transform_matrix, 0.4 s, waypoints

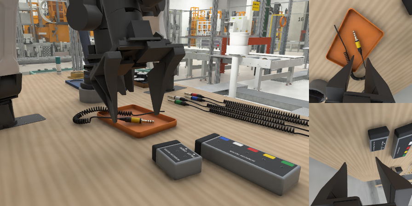R 449 -180 102, 48 -11 -87, 26 97 2, 72. L 276 -65 95, 9 4 -99, 34 -94 -1, 32. Camera 752 -426 229, -70 66 -27, 69 73 1
right matrix: -0.839 0.256 0.481 0.449 0.230 0.967 -0.113 -0.180 -0.494 0.016 -0.869 0.102; gripper: 0.072
left matrix: 0.937 0.338 0.094 0.276 0.335 -0.941 0.043 -0.065 0.103 -0.009 -0.995 0.095; gripper: 0.032

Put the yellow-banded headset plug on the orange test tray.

done
